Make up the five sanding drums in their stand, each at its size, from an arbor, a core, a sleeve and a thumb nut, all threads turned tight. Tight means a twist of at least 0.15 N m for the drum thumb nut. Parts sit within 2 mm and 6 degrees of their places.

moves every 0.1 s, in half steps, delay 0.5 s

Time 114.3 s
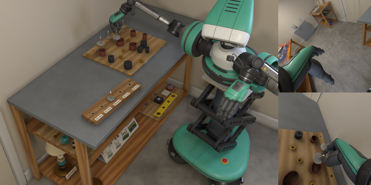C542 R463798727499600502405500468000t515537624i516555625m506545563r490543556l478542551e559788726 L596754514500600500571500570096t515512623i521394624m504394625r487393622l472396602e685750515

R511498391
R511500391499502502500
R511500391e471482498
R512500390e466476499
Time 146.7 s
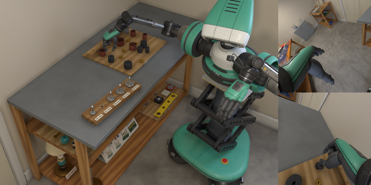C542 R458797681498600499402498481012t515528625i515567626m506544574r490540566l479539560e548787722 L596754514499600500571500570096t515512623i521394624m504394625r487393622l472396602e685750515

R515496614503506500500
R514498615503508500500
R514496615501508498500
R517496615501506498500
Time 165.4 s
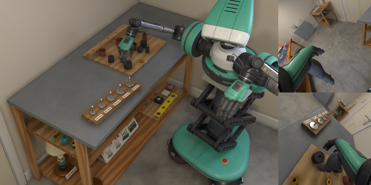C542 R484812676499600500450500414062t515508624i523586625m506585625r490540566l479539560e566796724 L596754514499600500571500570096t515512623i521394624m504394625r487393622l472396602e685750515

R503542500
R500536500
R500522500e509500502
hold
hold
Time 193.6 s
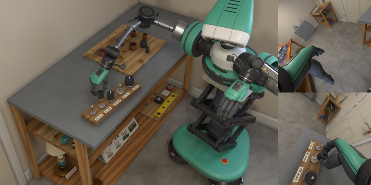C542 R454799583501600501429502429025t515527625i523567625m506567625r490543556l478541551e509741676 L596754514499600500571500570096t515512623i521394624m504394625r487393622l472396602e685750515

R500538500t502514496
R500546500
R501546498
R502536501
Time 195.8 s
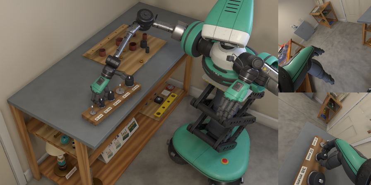C542 R454814583500600501429501429028t516525625i524568625m506568625r490543556l478541551e507744674 L596754514499600500571500570096t515512623i521394624m504394625r487393622l472396602e685750515

R529460582500492500500r500501503l500500503e525530591
R534486598501488498500r500500502l500500502e532552601
R538504606501486498500r500500502l500500502
R540508607501488498500l501499502
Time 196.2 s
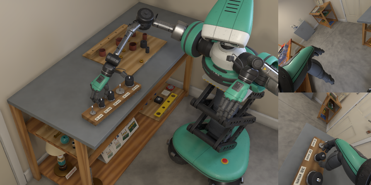C542 R454809583500600501429501429043t515518625i524577625m506576625r490542559l478541553e508743676 L596754514500600500571500570096t515512623i521394624m504394625r487393622l472396602e685750515

R541510605501488498500
R541510605501486498500r500499501
R540510607501486498500
R539508609501488498500
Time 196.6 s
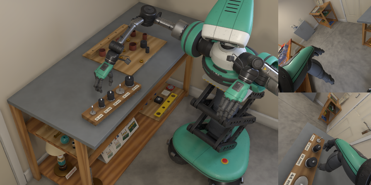C542 R459800598500600501433500425055t515511625i524582625m506582625r490542563l478540557e513748693 L596754514499600500571500570096t515512623i521394624m504394625r487393622l472396602e685750515

R539508609501488498500e577582537
R540508607501486498500e577568530
R540510607502486497500e574562521
R539508609502488497500e570556513
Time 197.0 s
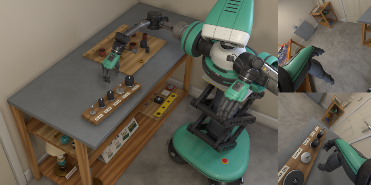C542 R467801620499600501440500420056t515511625i524582625m506582625r490541565l479539559e524767711 L596754514499600500571500570096t515512623i521394624m504394625r487393622l472396602e685750515

R539508609501488498500e570546510
R540508607501486498500
R540508607503486500500
R539508609503488500500
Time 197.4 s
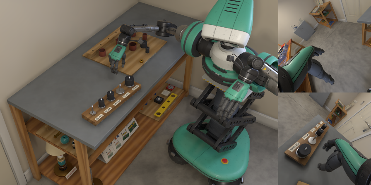C542 R475803641499600500448500415056t515511625i524582625m506582625r490540566l479539559e540786719 L596754514499600500571500570096t515512623i521394624m504394625r487393622l472396602e685750515

R539508609501488498500
R539506609501488498500e547504507
R539508609501488498500e553478522
R540506610501486498500e556456532
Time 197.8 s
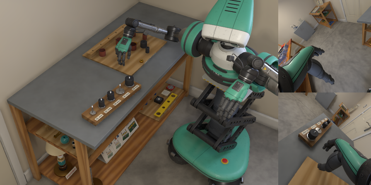C542 R482804663499600500456500410056t515511625i524582625m506582625r490540566l479539559e555796721 L596754514499600500571500570096t515512623i521394624m504394625r487393622l472396602e685750515

R540506610501486498500e555448531
R539504609503488500500e548454523
R538506606503488500500e530472513
R537506605501488498500e523476510
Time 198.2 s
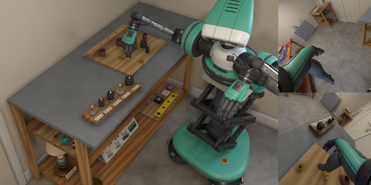C542 R490805685499600500463500407056t515511625i524582625m506582625r490540566l479539559e566801721 L596754514499600500571500570096t515512623i521394624m504394625r487393622l472396602e685750515

R536506602501488498500e520464513
R534508595503490500500e518462513
R527520568503492500500e511482506
R515530536e507498500
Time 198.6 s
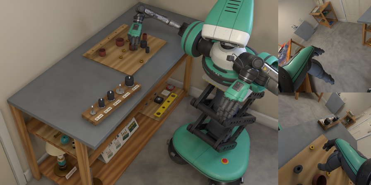C542 R498806707499600501472500404056t515511625i524582625m506582625r490540566l479539559e577792727 L596754514499600500571501570096t515512623i521394624m504394625r487393622l472396602e685750515

R505522514500498500500
hold
R500500500
hold
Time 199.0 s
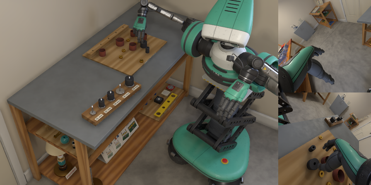C542 R505808728499600501480501402056t515511625i524582625m506582625r490540566l479539559e582786729 L596754514499600500571501570096t515512623i521394624m504394625r487393622l472396602e685750515

hold
hold
hold
R498516499
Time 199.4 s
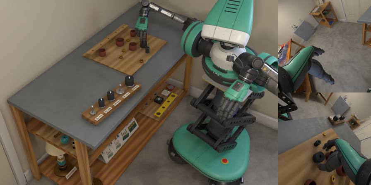C542 R507812733499600501482501402056t515511625i524582625m506582625r490540566l479539559e582786729 L596754514499600500571500570096t515512623i521394624m504394625r487393622l472396602e685750515

R500534497
R501540498
R500534500
R500520500
R500508500
hold
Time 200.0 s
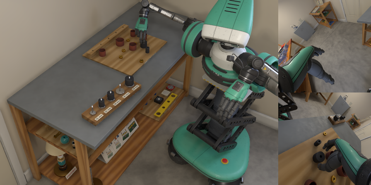C542 R507814733499600501482501402056t515511625i524582625m506582625r490540566l479539559e582786729 L596754514499600500571501570096t515512623i521394624m504394625r487393622l472396602e685750515

hold
Rt500505500i500495500m500495500
hold
R503500500i500495500m500495500
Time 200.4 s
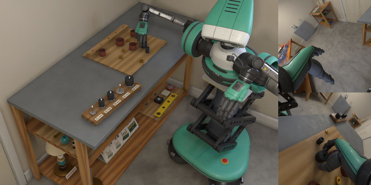C542 R507820733499600501482501402056t515511625i524582625m506582625r490540566l479539559e583789728 L596754514499600500571500570096t515512623i521394624m504394625r487393622l472396602e685750515

Rt500504500i500495500m500495500
Rt500504500i500495500m500495500
Rt499504500i500495500m500495500
Rt499504500i500495500m500495500
Rt500503499i500499500m500499499
Rt501509499i499498500m500497499r500500499l500500499
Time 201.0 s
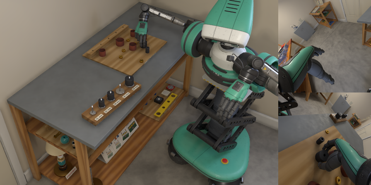C542 R507820733499600501482501402047t515515625i524577625m506577625r490540566l479539559e583789728 L596754514499600500571500570096t515512623i521394624m504394625r487393622l472396602e685750515

Rt502514497i499496499m500495498r500500497l500500497
Rt501515497i499494499m500493498l501500497
R500498500t501515497i499492498m500491498r500500497
R498488499r500500497l501501497
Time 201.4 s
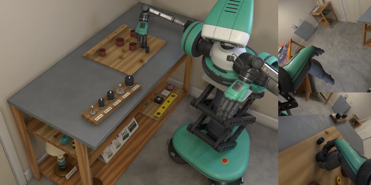C542 R507820733499600501482501402040t515518625i524573625m506573626r490540566l479539559e584789728 L596754514499600500571500570096t515512623i521394624m504394625r487393622l472396602e685750515

R498470499
R497454488r500500497
R493444472r500500497l500500498
R490448463
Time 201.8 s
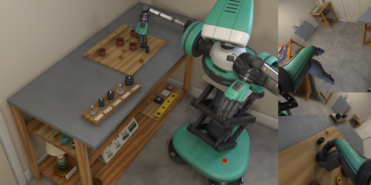C542 R508820733499600501482501402038t516520624i524573625m506573625r490540563l479539557e584789728 L596754514499600500571500570096t515512623i521394624m504394625r487393622l472396602e685750515

R492460467
R494476478r500501498l500501499
hold
hold
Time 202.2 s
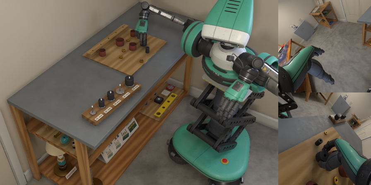C542 R507815732499600501482501402037t516520624i523572625m506572626r490540560l479540554e583787728 L596754514499600500571501570096t515512623i521394624m504394625r487393622l472396602e685750515

Rr499501499l500501499
hold
R496496485
R488492456i500493499r500502499
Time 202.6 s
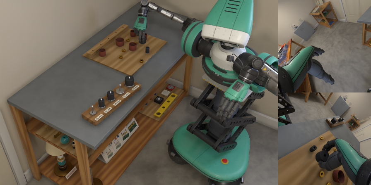C542 R505807725499600502482501402037t516520624i523572625m506572626r491540558l479540552e581786729 L596754514499600500571500570096t515512623i521394624m504394625r487393622l472396602e685750515

R481490426e493502500
R474488404e487500500
R471486391e477500500
R469486387e466502499
R470486390498500499500e460498500
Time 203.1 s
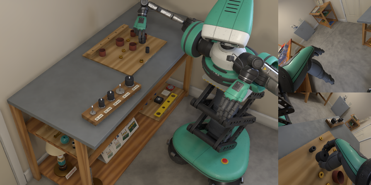C542 R505806724499600501482501402037t516520624i523572625m506572626r490541556l478541551e581786729 L596754514499600500571501570096t515512623i521394624m504394625r487393622l472396602e685750515

R470486390e454490501
R469488387e450488500
R469486387e444484498
R471486388
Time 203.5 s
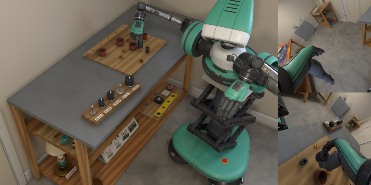C542 R500804706500600502482502402037t516520624i524572625m506572626r490543556l478542551e578786729 L596754514499600500571501570096t515512623i521394624m504394625r487393622l472396602e685750515

R470486390
R468488389
R469486387
R469486387e419462475
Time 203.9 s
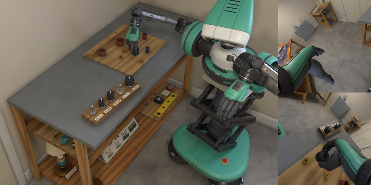C542 R494802683501600502483502402037t516520624i524572625m506572626r490543556l478542551e569785729 L596754514499600500571501570096t515512623i521394624m504394625r487393622l472396602e685750515

R469486387e418456469
R468486389e419452462
R468486389
R468484392
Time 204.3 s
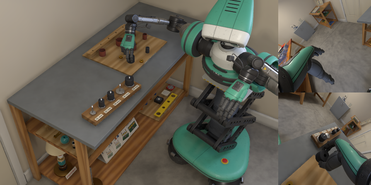C542 R489800660501600502483502402037t516520624i524572625m506572626r490543556l478542551e555780727 L596754514499600500571501570096t515512623i521394624m504394625r487393622l472396602e685750515

R471488398
R478498416
R485514444
R490522470
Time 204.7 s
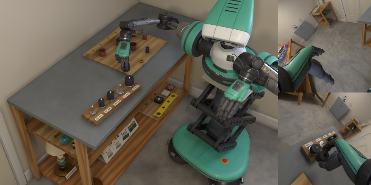C542 R483798637501600502483502402037t516520624i524572625m506572626r490543556l478542551e538772721 L596754514500600500571500570096t515512623i521394624m504394625r487393622l472396602e685750515

hold
hold
hold
hold
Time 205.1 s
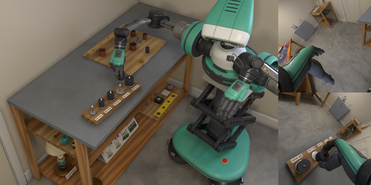C542 R477796617501600502483502402037t516520624i524572625m506572626r490543556l478542551e523763710 L596754514499600500571501570096t515512623i521394624m504394625r487393622l472396602e685750515

hold
hold
hold
R501504498498500503500
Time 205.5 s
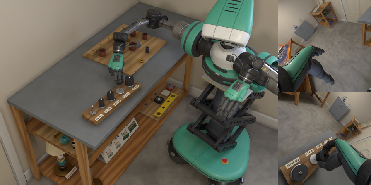C542 R476799613501600501482501402037t516520624i524572625m506572626r490543556l478542551e521762708 L596754514500600500571500570096t515512623i521394624m504394625r487393622l472396602e685750515

R504510498496500505500
R503514500
R502518501
R500528500
R502540501502500501500
R500546500
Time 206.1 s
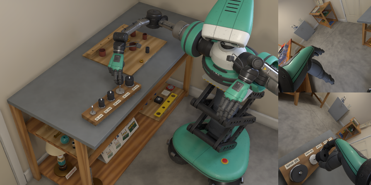C542 R476799613499600500482500402037t516520624i524572625m506572626r490543556l478542551e522762708 L596754514499600500571500570096t515512623i521394624m504394625r487393622l472396602e685750515

R502546501
R502536501
R502524501
R500510500
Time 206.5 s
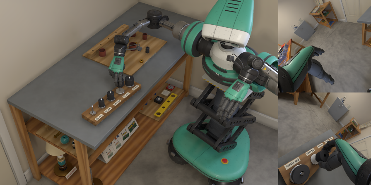C542 R476804613498600499482499402037t516520624i524572625m506572626r490543556l478542551e523763709 L596754514499600500571500570096t515512623i521394624m504394625r487393622l472396602e685750515

hold
hold
hold
hold
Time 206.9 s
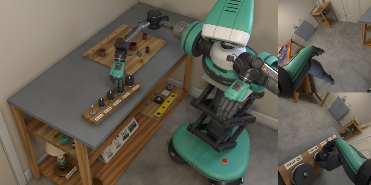C542 R477813613498600500482500402037t516520624i524572625m506572626r490543556l478542551e523764709 L596754514499600500571500570096t515512623i521394624m504394625r487393622l472396602e685750515

Rt502514497i498492498
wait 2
Rt501508499i500496500m500496499
R500498500t499500500i501500500m500501500
Rt499499500i501501500
Rt500499500i500502500m500502500
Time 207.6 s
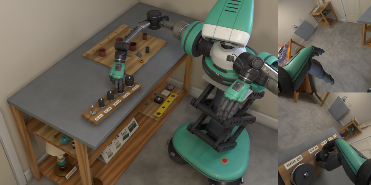C542 R477814613498600500482500402037t516520624i524572625m506572626r490543556l478542551e523764709 L596754514499600500571500570096t515512623i521394624m504394625r487393622l472396602e685750515

R500498500t500499500i500502500m500502500
R500494500t500498500i500503500m500503500
R500474503t500494500i500506500m500507500r500498504l500500502
R502452507t499495500r500499504l500499503
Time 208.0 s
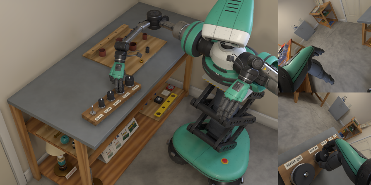C542 R477814613498600500482500402039t516518624i524573625m506573626r490543556l478542551e523764709 L596754514499600500571500570096t515512623i521394624m504394625r487393622l472396602e685750515

R511438526498502499500t499497500r500498507l501498506
R520438550498504499500
R529462579501506498500r500500504l500500503
R534488595501508498500r500500502l500500502
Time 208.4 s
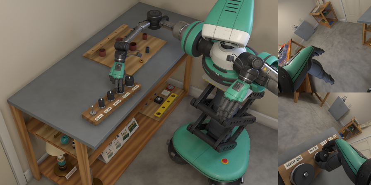C542 R477813613498600500482500402044t516516624i524576625m506576626r490543556l478542551e523764709 L596754514499600500571500570096t515512623i521394624m504394625r487393622l472396602e685750515

R538506603501508498500r500500502l500500502
R538510606501506498500
R540510604501506498500
R540510604501508498500r500499501
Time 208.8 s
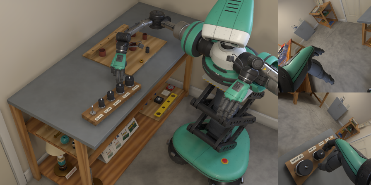C542 R479801620498600499481499402053t515512624i524580625m506581626r490541563l479539557e526766713 L596754514499600500571500570096t515512623i521394624m504394625r487393622l472396602e685750515

R540512604501508498500
R538512606501506498500
R537510605501506498500
R537510605502508497500
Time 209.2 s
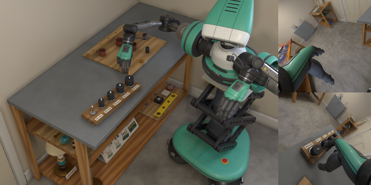C542 R486802641498600500476499403053t515512624i524580625m506581626r490541565l479540559e543777723 L596754514499600500571500570096t515512623i521394624m504394625r487393622l472396602e685750515

R540510604502508497500e580518500
R540510604501508498500e577512497
R538510606503506500500e569510494
R538510606501506498500e562510491
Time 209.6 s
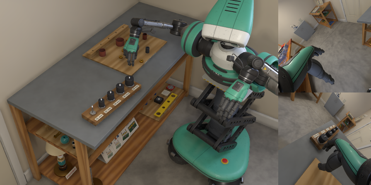C542 R494804662498600500470499404053t515512624i524580625m506581626r490540566l479540559e562788727 L596754514499600500571500570096t515512623i521394624m504394625r487393622l472396602e685750515

R538510606501508498500e554504491
R538510606501508498500e546500492
R536510602502508497500e539496494
R534512592502506497500e531494495
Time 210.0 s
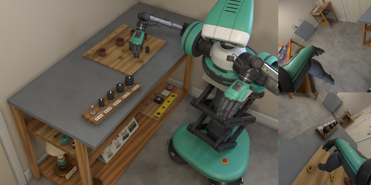C542 R502805683499600500465500406053t515512624i524580625m506581626r490540566l479540559e579793726 L596754514499600500571500570096t515512623i521394624m504394625r487393622l472396602e685750515

R524522565503504500500
R513530537
R505524514
hold
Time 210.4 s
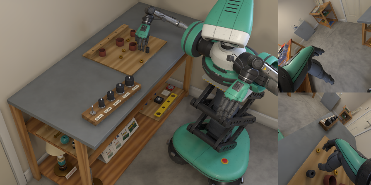C542 R509807705499600500460500408053t515512624i524580625m506581626r490540566l479540559e590795724 L596754514499600500571500570096t515512623i521394624m504394625r487393622l472396602e685750515

hold
hold
hold
R500500500
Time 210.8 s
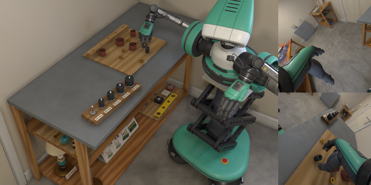C542 R514812717499600501458501409053t515512624i524580625m506581626r490540566l479540559e595795723 L596754514499600500571501570096t515512623i521394624m504394625r487393622l472396602e685750515

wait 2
R502516501498502499500t500505500i500495500m500494499
R503532500
R503538500t500505500i500495500
R500532500t500504500i500496500m500496500
R500518500t500501500i499500500m500500501
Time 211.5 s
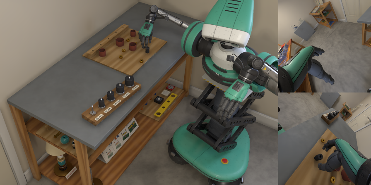C542 R514812717499600502458501409053t515512624i524580625m506581626r490540566l479540559e596795722 L596754514499600500571500570096t515512623i521394624m504394625r487393622l472396602e685750515

Rt500504500i499498500m500498500r500500499
Rt500501500i500499500r500501500
R500500500t500503500i500498500
Ri500498500m500498500r500500501
